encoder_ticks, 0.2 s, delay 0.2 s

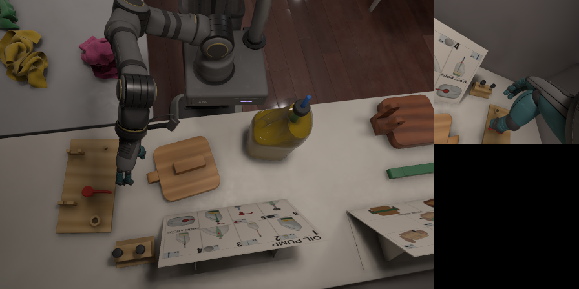R joints 90 67 113 96 -87 80 41, 480 -219 324, 0 1 -100, 89 -45 -1, 53, tips 12 6 104, 18 72 106, 4 72 105. Torso joints 506. Base. Camera 685 -77 1020, -35 8 -93, 6 100 6
3068,2809,3329,3146,1059,2958,2511,53,12,6,104,18,72,106,4,72,105,506,0,0,2048

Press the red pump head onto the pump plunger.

3087,2926,3222,3019,987,2847,2338,53,13,7,104,18,72,105,4,72,105,507,0,0,2048
